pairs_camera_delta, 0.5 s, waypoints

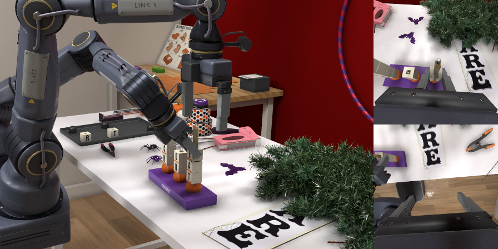R 34 -15 1032, -3 96 27, 54 24 -80, 110. L 16 68 1322, 55 67 50, 46 26 -85, 29. Base. Camera 571, 3 -96 -27

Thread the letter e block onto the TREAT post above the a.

R: position x=+0 y=+0 z=+0 rotation rx=+0.0 ry=+0.0 rz=-0.1 | L: position x=-1 y=+1 z=+0 rotation rx=+0.0 ry=+0.0 rz=+0.1 grip=+10
